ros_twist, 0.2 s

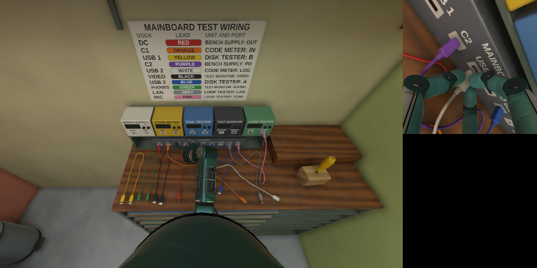R 598 38 62, 76 0 -65, 32 -87 38, 10, tips 0 -16 152, 7 4 149, -14 8 152. Base. Head 0 50. Camera 108 0 763, 64 0 -77, 0 -100 0

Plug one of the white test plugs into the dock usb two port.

twist: {linear: {x: 0.013, y: -0.003, z: 0.002}, angular: {x: 0.00, y: 0.00, z: 0.00}}
gripper: {position: 0.000}
thumb: {thumb_x: 0.000, thumb_y: 0.000, thumb_z: 0.000}
index: {index_x: 0.000, index_y: 0.000, index_z: 0.000}
middle: {middle_x: 0.000, middle_y: 0.000, middle_z: 0.000}
cmd_vel: {linear: {x: 0.000, y: 0.000}, angular: {z: 0.00}}
head: {pan: 0.00, tilt: 0.00}
